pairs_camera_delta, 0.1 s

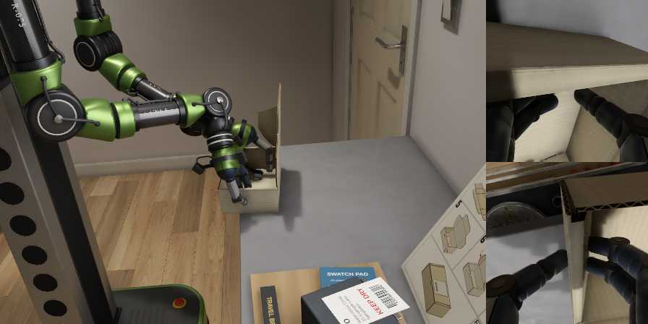R 2 91 1103, 35 80 49, 6 -54 84, 12, tips 0 -5 141, 12 26 144, -12 23 144. L 55 22 1257, 56 78 28, 83 -50 -25, 13, tips 0 16 146, 12 -14 146, -12 -16 147. Base. Camera 1423, -9 -88 -47

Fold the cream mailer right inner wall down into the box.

R: position x=-1 y=+7 z=+4 rotation rx=-1.3 ry=-0.4 rz=+1.2 grip=-12 thumb thumb_x=+0 thumb_y=+24 thumb_z=-14 index index_x=+0 index_y=-21 index_z=-5 middle middle_x=+0 middle_y=-21 middle_z=-6 | L: position x=-1 y=+7 z=+5 rotation rx=-0.5 ry=-0.4 rz=+0.5 grip=+17 thumb thumb_x=+0 thumb_y=+0 thumb_z=+0 index index_x=+0 index_y=-33 index_z=+5 middle middle_x=+0 middle_y=+0 middle_z=+0 | base forward=+0 left=+0 turn_left=+0.0
